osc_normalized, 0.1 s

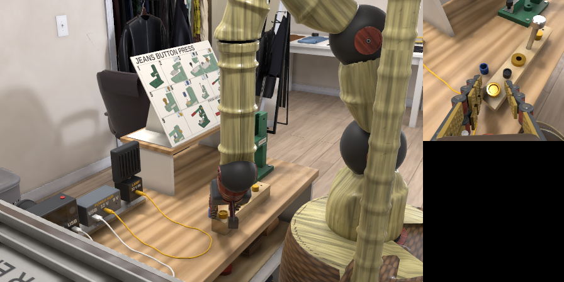R 397 -9 70, 46 -54 -71, -76 -65 0, 40. Base. Camera -166 879 668, 52 -77 -36, -83 -56 0

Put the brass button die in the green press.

[0.000, 0.000, 0.000, 0.000, 0.000, 0.000, 0.74, 0.000, 0.000, 0.000]
